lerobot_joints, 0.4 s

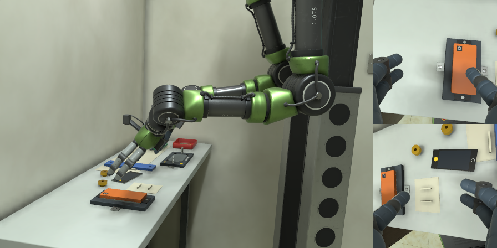R joints 5 -31 111 67 -52 66, 390 -140 122, 55 14 -83, -29 -90 -34, 71, tips 0 -44 144, 12 43 145, -12 43 145. L joints 0 -14 103 47 -77 51, 475 123 123, 57 -14 -81, -32 -95 -6, 89, tips 0 54 146, 12 -53 147, -12 -53 146. Torso joints 779. Base. Camera 442 1075 410, -13 -98 -17, -99 13 5
{"right_j1.pos": 4.7, "right_j2.pos": -31.3, "right_j3.pos": 111.1, "right_j4.pos": 66.8, "right_j5.pos": -52.4, "right_j6.pos": 66.3, "right_grip.pos": 56, "right_thumb_x.pos": 0.0, "right_thumb_y.pos": -44.4, "right_thumb_z.pos": 144.1, "right_index_x.pos": 11.5, "right_index_y.pos": 43.2, "right_index_z.pos": 145.0, "right_middle_x.pos": -11.5, "right_middle_y.pos": 43.3, "right_middle_z.pos": 145.4, "left_j1.pos": 0.0, "left_j2.pos": -13.7, "left_j3.pos": 103.5, "left_j4.pos": 47.3, "left_j5.pos": -76.6, "left_j6.pos": 50.9, "left_grip.pos": 71, "left_thumb_x.pos": 0.0, "left_thumb_y.pos": 53.6, "left_thumb_z.pos": 145.5, "left_index_x.pos": 11.5, "left_index_y.pos": -52.9, "left_index_z.pos": 146.6, "left_middle_x.pos": -11.5, "left_middle_y.pos": -52.9, "left_middle_z.pos": 146.4, "t1.pos": 778.7, "forward.pos": 0.0, "left.pos": 0.0, "turn_left.pos": 0.0}

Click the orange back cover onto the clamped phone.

{"done": true}
